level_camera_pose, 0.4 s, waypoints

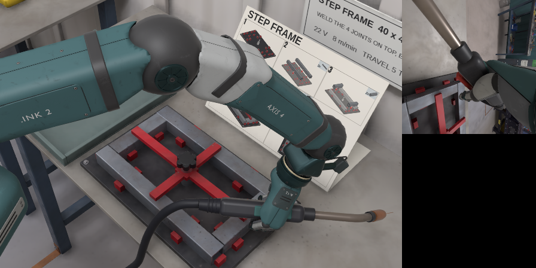R 118 867 594, -35 81 48, -30 39 -87, 7, tips 15 30 127, 17 64 127, 5 40 100. Base. Camera 1886, 1 73 68, 100 -1 0
R530717398465581548470539413007t500500500i500500500m500500500 B500500500

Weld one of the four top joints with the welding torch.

R529705398460579547468536412000t502510498m501491489
